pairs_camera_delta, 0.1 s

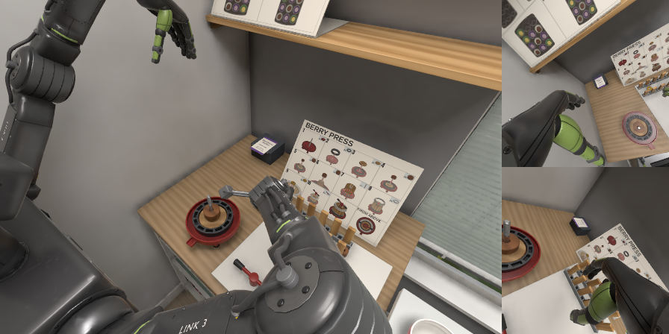R 62 126 705, 9 72 68, 21 -69 70, 70, tips 15 4 125, 24 90 125, 7 89 125, -10 40 66, -21 39 59. L -182 -267 595, -8 85 53, -50 42 -76, 96, tips 15 12 123, 21 -106 124, 4 -106 125, -13 -107 122, -28 -104 102. Base. Camera 1651, -2 -72 -69

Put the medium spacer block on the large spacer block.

R: position x=+46 y=+25 z=-32 rotation rx=-1.3 ry=+5.1 rz=-0.9 grip=-1 thumb thumb_x=+0 thumb_y=+0 thumb_z=+0 index index_x=+0 index_y=+1 index_z=+1 middle middle_x=+0 middle_y=+0 middle_z=+0 ring ring_x=+0 ring_y=+0 ring_z=+0 little little_x=+0 little_y=+0 little_z=+0 | L: position x=+0 y=+0 z=+0 rotation rx=+0.0 ry=+0.0 rz=+0.0 | base forward=+0 left=+0 turn_left=+0.0
